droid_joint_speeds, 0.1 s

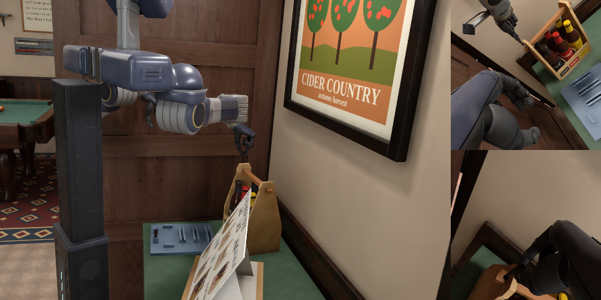R joints -30 85 -94 28 52 -75 83, 612 169 347, 4 0 -100, 96 -29 4, 0, tips 15 36 124, 16 56 126, 7 44 65, -10 41 57, -22 41 52. L joints 106 57 -55 121 92 -101 -23, 303 363 443, 0 -1 -100, -87 50 0, 31, tips 15 -24 125, 24 -70 125, 7 -70 125, -10 -40 66, -22 -39 59. Torso joints 791. Base. Camera -406 -1053 788, 58 77 -27, 81 -59 6

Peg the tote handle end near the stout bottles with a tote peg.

[-0.03, -0.06, 0.01, -0.08, -0.01, 0.04, -0.05, 1.00, 0.000, 0.000, 0.000, 0.000, 0.000, 0.000, 0.000, 0.000, 0.000, 0.000, 0.000, 0.000, 0.000, 0.000, 0.000, 0.00, 0.00, 0.00, 0.00, 0.00, 0.00, 0.00, 0.68, 0.000, 0.000, 0.000, 0.000, 0.000, 0.000, 0.000, 0.000, 0.000, 0.000, 0.000, 0.000, 0.000, 0.000, 0.000, 0.000, 0.000, 0.000, 0.00]
